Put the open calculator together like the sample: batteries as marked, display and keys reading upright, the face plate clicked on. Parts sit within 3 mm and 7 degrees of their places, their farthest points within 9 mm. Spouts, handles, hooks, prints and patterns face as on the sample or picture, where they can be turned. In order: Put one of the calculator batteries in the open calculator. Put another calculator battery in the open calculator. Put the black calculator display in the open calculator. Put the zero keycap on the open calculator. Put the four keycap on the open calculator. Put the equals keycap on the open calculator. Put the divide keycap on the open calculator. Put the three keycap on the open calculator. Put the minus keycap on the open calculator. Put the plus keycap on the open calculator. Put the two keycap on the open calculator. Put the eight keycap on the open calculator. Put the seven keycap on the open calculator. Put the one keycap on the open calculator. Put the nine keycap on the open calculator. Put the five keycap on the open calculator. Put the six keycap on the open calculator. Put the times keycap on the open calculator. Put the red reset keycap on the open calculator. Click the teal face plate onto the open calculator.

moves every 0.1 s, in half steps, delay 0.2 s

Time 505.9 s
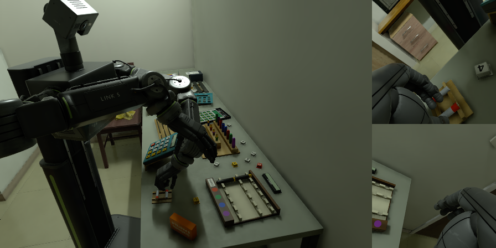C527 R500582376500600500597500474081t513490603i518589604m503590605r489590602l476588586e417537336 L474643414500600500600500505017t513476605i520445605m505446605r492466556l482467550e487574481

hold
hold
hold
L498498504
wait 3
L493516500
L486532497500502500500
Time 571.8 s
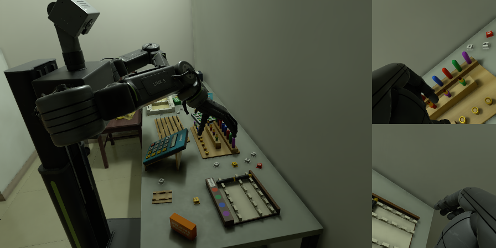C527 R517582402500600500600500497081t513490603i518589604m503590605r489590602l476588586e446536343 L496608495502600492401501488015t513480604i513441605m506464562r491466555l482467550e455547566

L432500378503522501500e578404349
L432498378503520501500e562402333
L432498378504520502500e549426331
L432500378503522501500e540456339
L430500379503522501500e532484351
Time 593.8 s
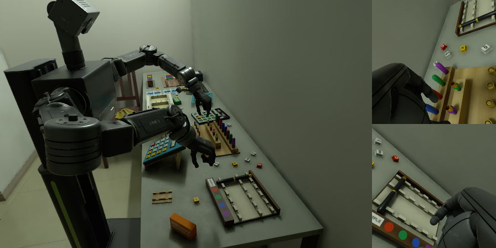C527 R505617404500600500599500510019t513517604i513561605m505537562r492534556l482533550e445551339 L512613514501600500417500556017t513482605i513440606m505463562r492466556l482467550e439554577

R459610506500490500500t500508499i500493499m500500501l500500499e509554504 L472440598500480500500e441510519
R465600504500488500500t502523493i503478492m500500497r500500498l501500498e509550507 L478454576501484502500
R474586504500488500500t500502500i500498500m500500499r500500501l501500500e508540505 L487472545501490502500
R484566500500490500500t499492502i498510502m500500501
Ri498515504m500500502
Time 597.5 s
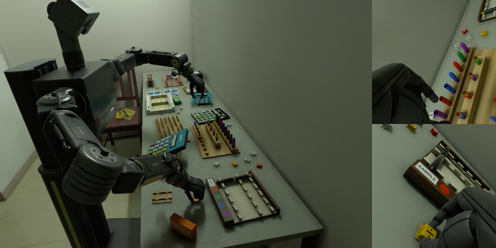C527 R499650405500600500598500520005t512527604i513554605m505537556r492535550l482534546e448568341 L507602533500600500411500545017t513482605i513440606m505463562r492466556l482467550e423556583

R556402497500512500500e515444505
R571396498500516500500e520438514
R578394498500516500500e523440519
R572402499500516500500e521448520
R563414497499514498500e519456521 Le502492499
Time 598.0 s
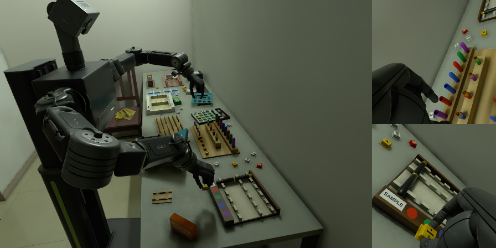C527 R512629405499600500599501510005t512527604i513554605m505537556r492535550l482534546e451557343 L507602533500600500411500545017t513482605i513440606m505463562r492466556l482467550e423556583

R541442499501510497500
R520468498
R504490500500502500500
hold
hold
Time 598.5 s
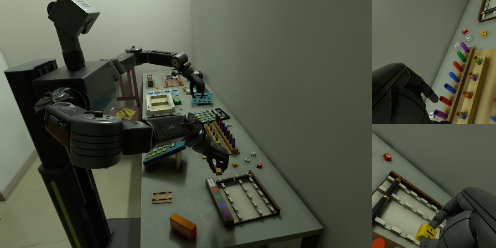C527 R519619405500600500600500505005t512527604i513554605m505537556r492535550l482534546e453551345 L507602533500600500411500545017t513482605i513440606m505463562r492466556l482467550e423556583

R497500499
hold
hold
R496500498
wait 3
B500503502
B499512507
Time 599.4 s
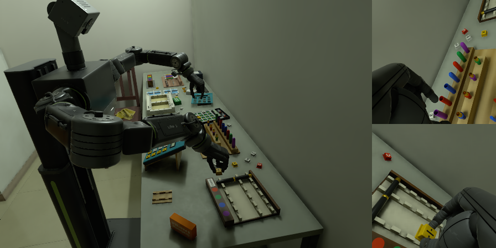C527 R519619405500600500600500505005t512527604i513554605m505537556r492535550l482534546e453551345 L507602533500600500411500545017t513482605i513440606m505463562r492466556l482467550e423556583

B497525514
B496538521
B495549527
B494556531
B493559533
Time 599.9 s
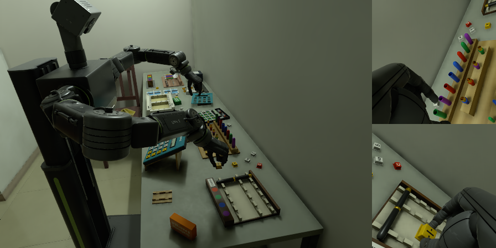C527 R520619427500600500599500511005t512527604i513554605m505537556r492535550l482534546e458551364 L501602554500600501408500540017t513482605i513440606m505463562r492466556l482467550e414556600

B493559533
B494555531
R498500497 B495548528
B496539522
B497527515
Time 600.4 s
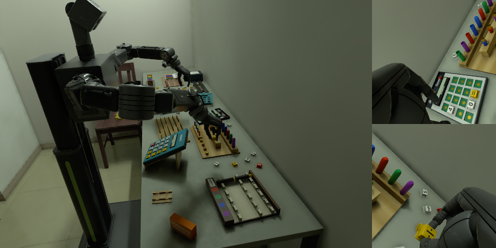C527 R519619473500600499598500522005t512527604i513554605m505537556r492535550l482534546e465551402 L486602597500600500404500529017t513482605i513440606m505463562r492466556l482467550e394556631

B499513508
B500507505
B501514508
B503527515
B504540522
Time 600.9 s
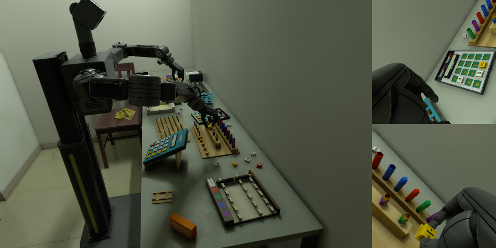C527 R518620484500600500597500525005t512527604i513554605m505537556r492535550l482534546e466551415 L481602607500600501403500526017t513482605i513440606m505463562r492466556l482467550e388555641

B505550527
B505557531
B505559533
B505558533
B505554530
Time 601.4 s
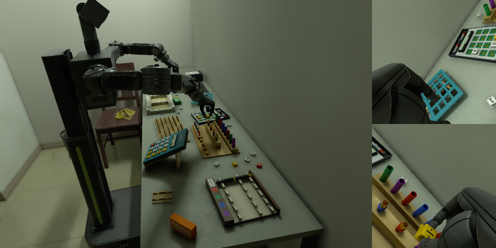C527 R517620523500600500594500534005t512527604i513554605m505537556r492535550l482534546e472551450 L469602641500600500401500516017t513482605i513440606m505463562r492466556l482467550e371556667

B504547526
B503538521
B502526515
B501512507
hold
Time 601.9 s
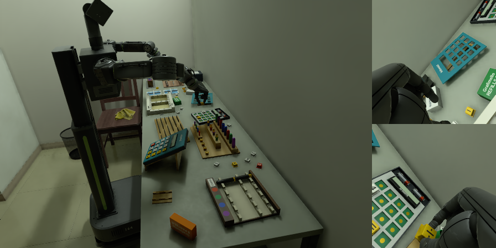C527 R512619561500600499590500543005t512527604i513554605m505537556r492535550l482534546e474551481 L452602675500600500400500507017t513482605i513440606m505463562r492466556l482467550e355556689

hold
hold
hold
hold
hold
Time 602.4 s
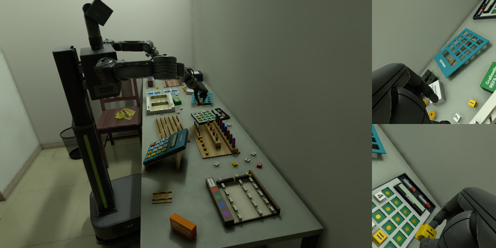C527 R512620562500600500590500544005t512527604i513554605m505537556r492535550l482534546e475551482 L451602675500600500400500506017t513482605i513440606m505463562r492466556l482467550e354556689

hold
hold
R515518502503504501500
R536536509507508503500
R556560516509510504500
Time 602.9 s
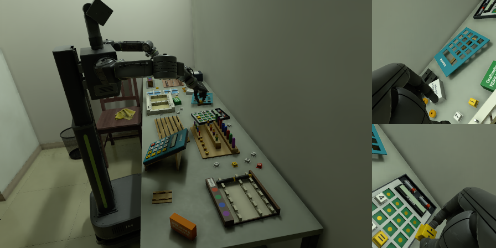C527 R512620562500600500590500543005t512527604i513554605m505537556r492535550l482534546e475551482 L451602676500600500400500506017t513482605i513440606m505463562r492466556l482467550e354556689

R569572517509512504500
R572578520508512502500
R569576517510512501500e520542558
R555568514510512501500e514542547
R537560508510512501500e508540533
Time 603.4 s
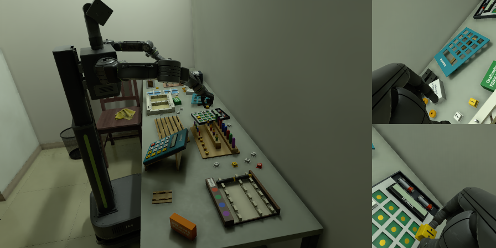C527 R526635567497600506593501536005t512527604i513554605m505537556r492535550l482534546e479559491 L451602676500600500400500506017t513482605i513440606m505463562r492466556l482467550e354556689

R518540503t502507498l500500499e504532519
Re503514512
R502504499502502499500
R499500498
hold
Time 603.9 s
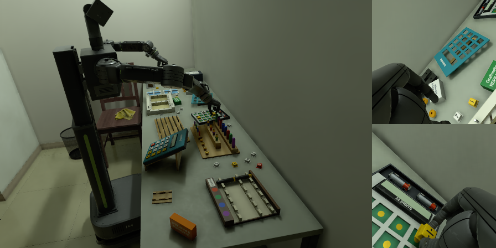C527 R531643568496599511595500531005t514527604i513554605m505537556r492535550l482534545e480564496 L451602676500600500400500506017t513482605i513440606m505463562r492466556l482467550e354556689

hold
R497510499500494500500
R497518502500488500500
R497524502500488500500t499507498
R498522501t500505499i501494499
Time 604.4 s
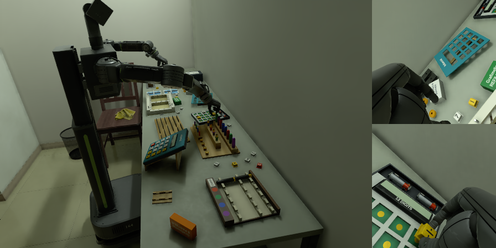C527 R531644568496599511595500532005t514527604i513554605m505537556r492535550l482534545e480565496 L451602676500600500400500506017t513482605i513440606m505463562r492466556l482467550e354556689

R501516497t500502500i500498500
R500510496t501499500i500501500
R500504496t501499500
Rt500498500i500502500
Rt500498500i500502500
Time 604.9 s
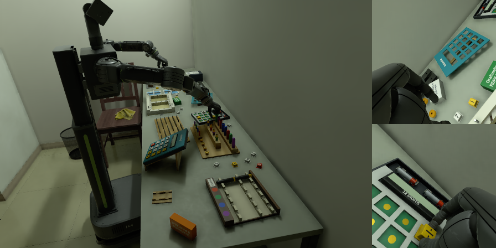C527 R531648569496599511593500536007t514526605i513555606m505537556r492535550l482534545e480567497 L451602676500600500400500506017t513482605i513440606m505463562r492466556l482467550e354556689

hold
Rt500497500i500500499m500500502r500500502l500500501
Rt499498500i500499500r500499502l500499503
Rr500498503
Rm500500502r500499503l500499503
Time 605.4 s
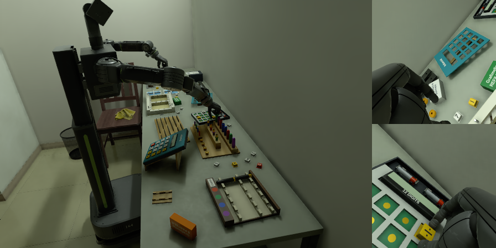C527 R531648568496599511593500536011t513523605i513556605m505537558r492534552l482533547e480567497 L451602676500600500400500506017t513482605i513440606m505463562r492466556l482467550e354556689

R499498498
Rm500500502r500501502l501500502
Rm500500502
hold
Rm500500502
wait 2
R502480499500506500500
R509464499500516500500t500498500i500502500
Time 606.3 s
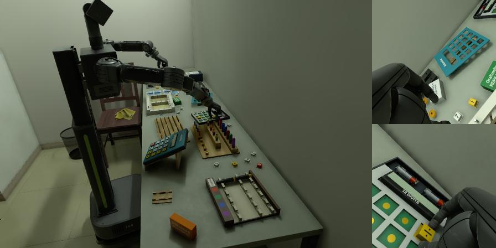C527 R531648568496599511593500536011t513523605i513556606m505536562r492534555l483533550e480567497 L451602676500600500400500506017t513482605i513440606m505463562r492466556l482467550e354556689

R520458502499528498500t500496500i500504500
R531466500497538499500
R540474502496544500500
R545480497496546500500
R544484483495546499500e506498538
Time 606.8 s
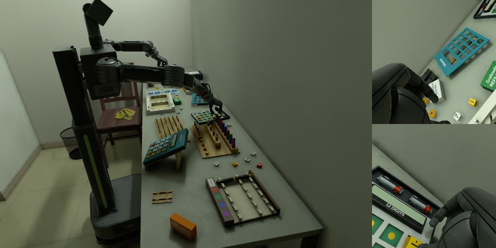C527 R537641569498600510599501513017t513519605i513560606m505536562r492534555l483533550e481565500 L451602676500600500400500506017t513482605i513440606m505463562r492466556l482467550e354556689

R540486469495546499500e505494532
R531490458495546499500
R524492451497546499500
R518498448497546499500
R515498447496546500500
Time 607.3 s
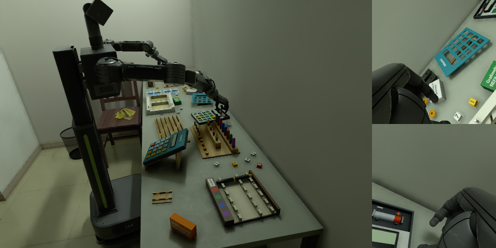C527 R544639563501600507598500482017t513519605i513560606m505536562r492534555l483533550e482564505 L451602676500600500400500506017t513482605i513440606m505463562r492466556l482467550e354555689

R513500448494546501500
R510500450495546503500
R509504453497546502500
R509506457497546502500
R507514468497546502500e503512540
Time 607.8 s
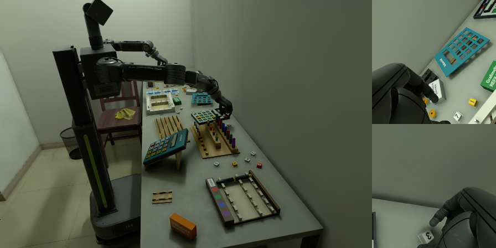C527 R547639552501600504587501450017t513519605i513560606m505536562r492534555l483533550e482566506 L451602676500600500400500506017t513482605i513440606m505463562r492466556l482467550e354555689

R505522481497546502500
R502526492497546502500
R501524497497544502500e498526571
R497516499497532502500e496516556
Re497506534
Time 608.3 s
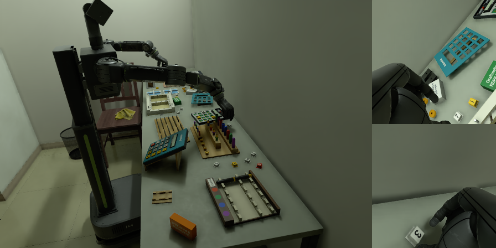C527 R549644548500600501565501424017t513519605i513560606m505536562r492534555l483533550e482570516 L451602676500600500400500506017t513482605i513440606m505463562r492466556l482467550e354556689

hold
hold
hold
hold
R508516493500498500500
R513530490500496500500
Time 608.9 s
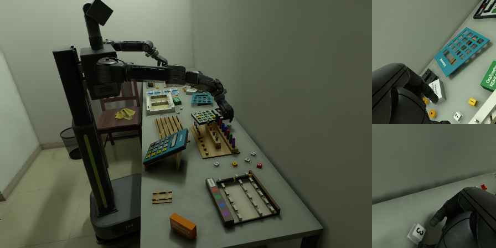C527 R549645548500600500559500420017t513519605i513560606m505536562r492534555l483533550e482570520 L451602676500600500400500506017t513482605i513440606m505463562r492466556l482467550e354556689

R513536490
R506530494t500505500i500496500
R501520497t500507500i500494500
R498510497t500507500i500494500
Rt500505500i500494500
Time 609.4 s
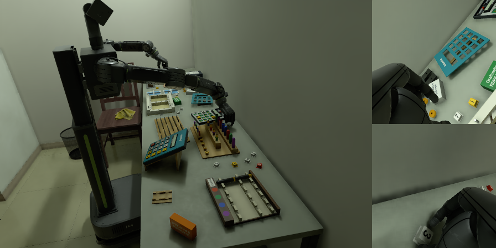C527 R551650547499600500561500421014t513521605i513558606m505536562r492534555l483533550e481575523 L451602676500600500400500506017t513482605i513440606m505463562r492466556l482467550e354556689

hold
Rt500505498i500494498
Rt500507498i501493498m500500498r499500498l500500498
Rt500509498i501492498m500500497
Rr500500497l500500498
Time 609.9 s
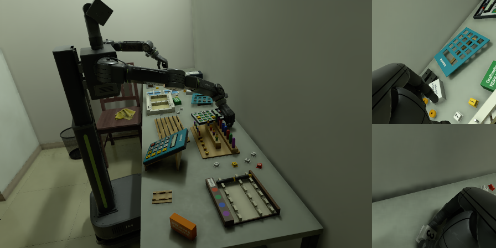C527 R551651547500600500561500421007t512525605i513553606m505536561r492534554l482533549e481576523 L451602676500600500400500506017t513482605i513440606m505463562r492466556l482467550e354556689

R497490499502494499500t501508498m500500497l500500498
R497476502502488499500m500500497r500500498
R496464505502476499500
R494464510502466499500m500500498r500501498l500501499
R495468515502458499500e507466461
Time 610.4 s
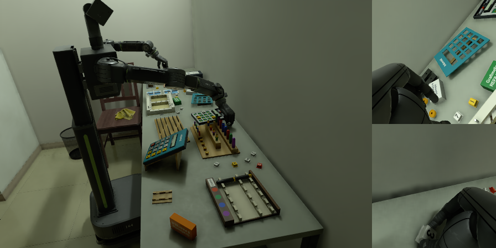C527 R551648548500600500566500425007t513526605i513553606m506537557r492534551l482533547e481573520 L451602676500600500400500506017t513482605i513440606m505463562r492466556l482467550e354556689

R493472520502454499500e506470466
R494474525502452499500e503470470
R492476526502452499500
R492476526502452499500
R491476528502452499500
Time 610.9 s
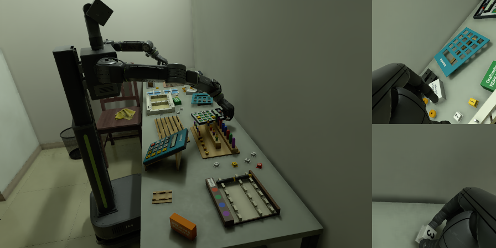C527 R549642553501600501588500453007t513526605i513553606m506537556r492535550l482534546e482566512 L451602676500600500400500506017t513482605i513440606m505463562r492466556l482467550e354556689

R489478528503452501500
R485480530503452501500
R484480528504452500500
R481482527504452500500e497486476
R479486527503452501500e497488479
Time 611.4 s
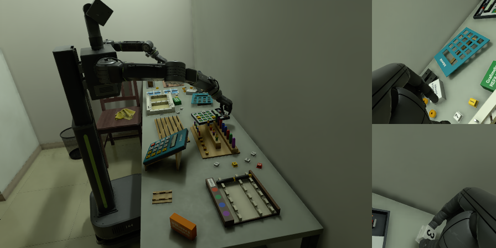C527 R547638559500600503599500484007t513526605i513553606m506537556r492535550l482534546e482563505 L451602676500600500400500506017t513482605i513440606m505463562r492466556l482467550e354556689

R474488527503452501500e499490482
R474490527502452499500e496492481
R473492525503452501500e496494481
R469494523503452501500e498492485
R468498521503452501500e499492487
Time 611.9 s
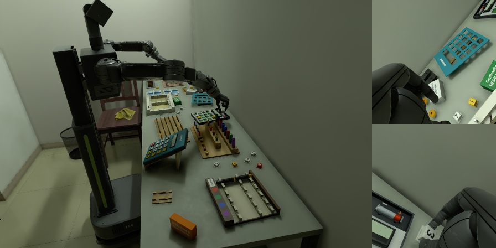C527 R543636565499600504598500519007t513526605i513553606m506537556r492535550l482534546e481560501 L451602676500600500400500506017t513482605i513440606m505463562r492466556l482467550e354556689

R468498521503452501500
R467498519503452501500
R466500518503452501500
R465500516503452501500
R465502516503452501500
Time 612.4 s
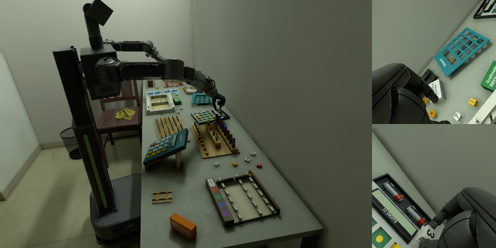C527 R536636570497600505585500552007t513526605i513553606m506537556r492535550l482534546e481559498 L451602676500600500400500506017t513482605i513440606m505463562r492466556l482467550e354556689

R464502514501452502500
R463504513502452503500
R461504509502450503500
R462504506503450501500
R462506502503450501500
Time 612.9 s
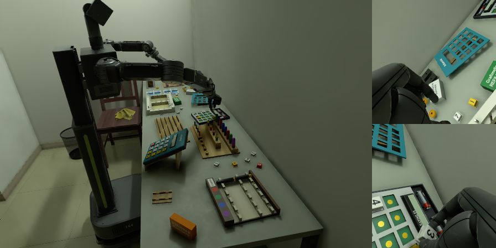C527 R528636573494600504559500581007t513526605i513553606m506537556r492535550l482534546e480561496 L451602676500600500400500506017t513482605i513440606m505463562r492466556l482467550e354556689

R465506500503452501500
R466508497501452502500
R468508498501450502500
R470508497501450502500
R473508497501450502500e498526513
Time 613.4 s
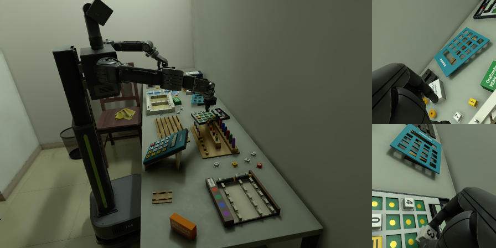C527 R521638573492600503530500595007t513526605i513553606m506537556r492535550l482534546e479568493 L451602676500600500400500506017t513482605i513440606m505463562r492466556l482467550e354556689

R475508496501452502500e502522520
R477508497501452502500e503522524
R482512497499452503500e506520534
R487512498499452503500e506522541
R492514498499452503500
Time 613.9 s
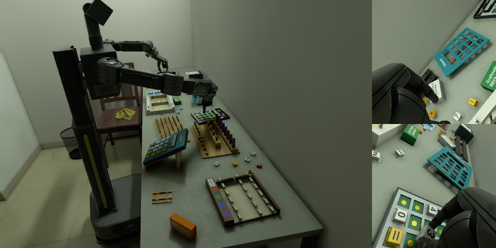C527 R516640573490599500495500600007t513526605i513553606m506537556r492535550l482534546e479573497 L451602676500600500400500506017t513482605i513440606m505463562r492466556l482467550e354556689

R495512499500460500500
R497508499500476500500
hold
hold
hold
